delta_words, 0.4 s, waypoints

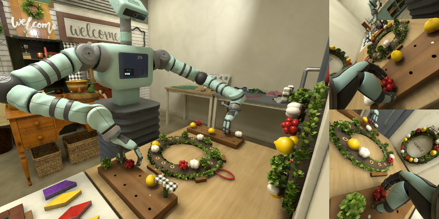R -126 346 505, 0 100 0, 99 0 -17, 44, tips 13 11 105, 18 68 106, 3 68 106. L 348 347 808, 0 100 0, 57 0 82, 43, tips 13 -11 104, 18 -67 105, 3 -68 105. Base. Camera 396, 0 27 96, 100 0 0

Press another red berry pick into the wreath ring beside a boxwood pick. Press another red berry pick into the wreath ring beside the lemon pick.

R tipaway 0 close 7t500505500i500495500m501494500 L left 1 away 1 tipaway 0 close 6t500495500i500505500m500505500 B500500500
